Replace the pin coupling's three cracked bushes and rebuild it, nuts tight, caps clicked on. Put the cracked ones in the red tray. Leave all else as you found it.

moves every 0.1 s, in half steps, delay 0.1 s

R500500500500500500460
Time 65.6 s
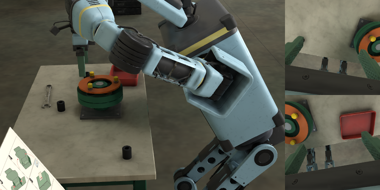C526 R454632677500600500495500600110e504591736 L446639581501600500496500600110e487601518

R500500500500500500460 L505508489
R500500500500500500460 L516518472
R501500498500500500460 L526522450
R501500498501500498460 L535518431
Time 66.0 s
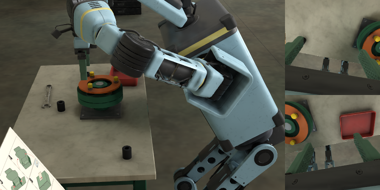C526 R454632678500600500495500600074e504591736 L448641577501600500496500600110e489602515

R500500500500500500469 L543514420e551520426
R500500500500500500500 L547510415500500500500e560518427
L548506414
L547506411
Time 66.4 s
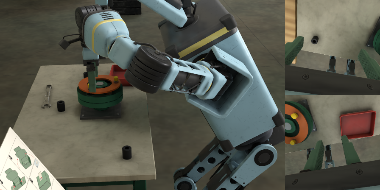C526 R455632677500600500495500600036e504591736 L457644559500600500496500600110e499606500

L547504411
L547504411
L546502412e574532450
L546502412
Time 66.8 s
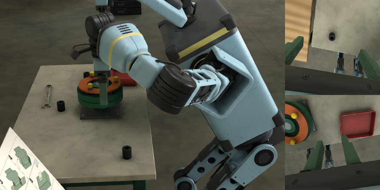C526 R455632677500600500495500600036e504591736 L467645540500600500496500600110e513614486

L544502418
L538502427
L533500437
L526500450
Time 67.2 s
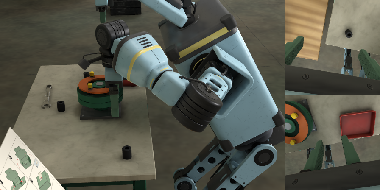C526 R455632677500600500495500600036e504591736 L476645523500600500496500600110e528622478

L518500468
hold
L501500498
hold
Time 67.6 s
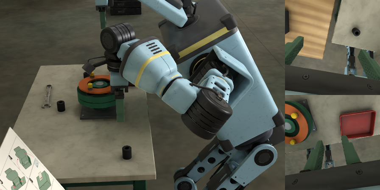C526 R455632677500600500495500600036e504591736 L479645518500600500496500600110e533626475

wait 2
R500498503
R501496506
R502496511500502500500
R502494514499504502500
